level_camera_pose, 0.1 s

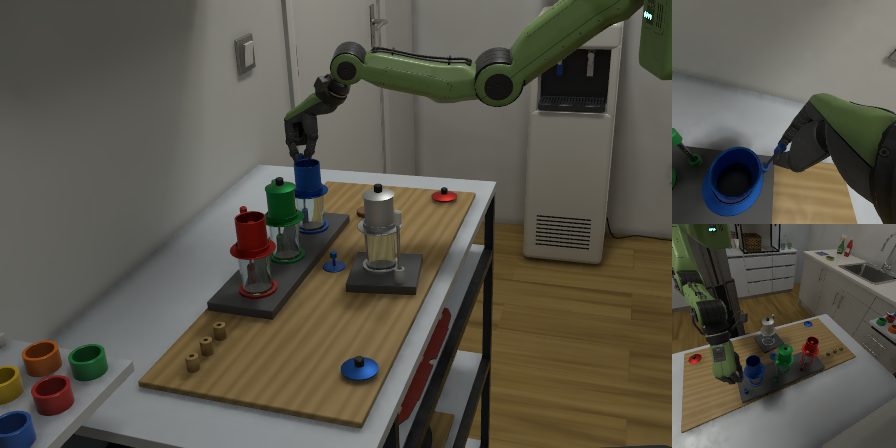R -106 549 1506, -9 98 -19, -79 5 61, 2, tips 15 35 125, 16 59 126, 6 44 69, -10 41 61. Base. Camera 709, -3 42 91, 100 6 0
R474637626491598481421505561002t500500500i500500500m500500500r500500500 B500500500

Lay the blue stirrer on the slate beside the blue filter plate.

R474639626492598480421506561000t500504499i500497499
